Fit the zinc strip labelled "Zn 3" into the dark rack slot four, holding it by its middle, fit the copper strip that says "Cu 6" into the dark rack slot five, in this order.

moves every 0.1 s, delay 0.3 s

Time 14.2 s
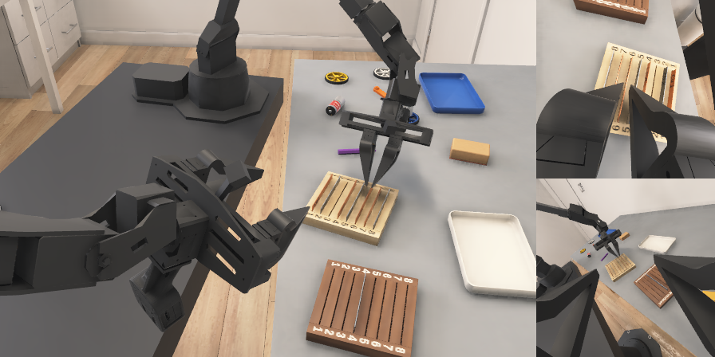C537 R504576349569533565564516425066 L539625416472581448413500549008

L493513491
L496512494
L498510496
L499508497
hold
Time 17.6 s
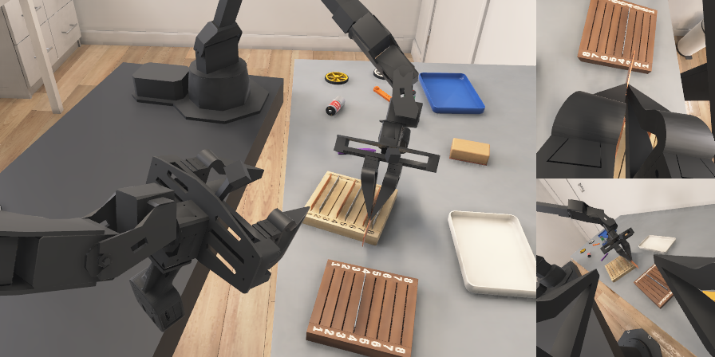C537 R504576349569532565564516425066 L535621386477583449409501543000

L498495453
L500499468497498498500
L503498482
hold
hold
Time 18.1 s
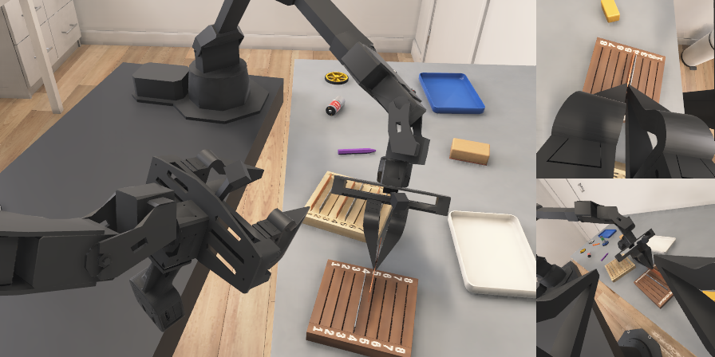C537 R504576349569532565564516425066 L532622364481584449407502537000

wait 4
L501492495498500498500
L500498496
L498502495499500498500
L497506495
L496505495
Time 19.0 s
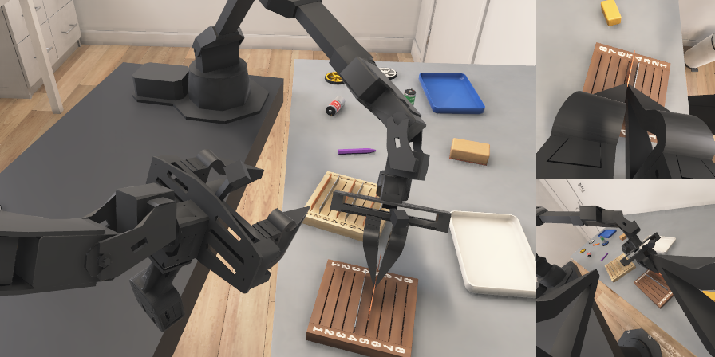C537 R504576349569532565564516425066 L533625362482584449407503537000

L497503495
hold
L499496496
hold
hold
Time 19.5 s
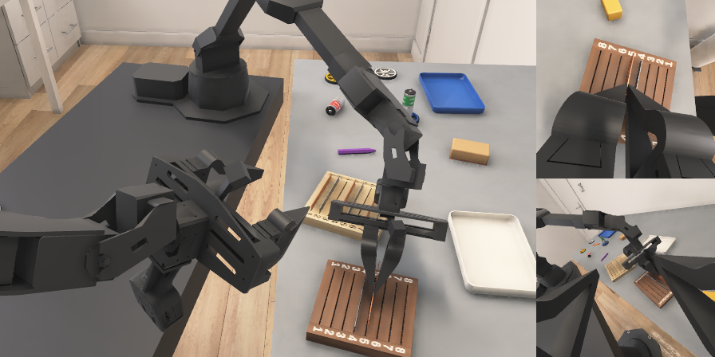C537 R504576349569532565564516425066 L532629362483584449407503536000

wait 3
L498493496
hold
L498494496
L498495496
L498496496
L498497497499500500500
L498497497
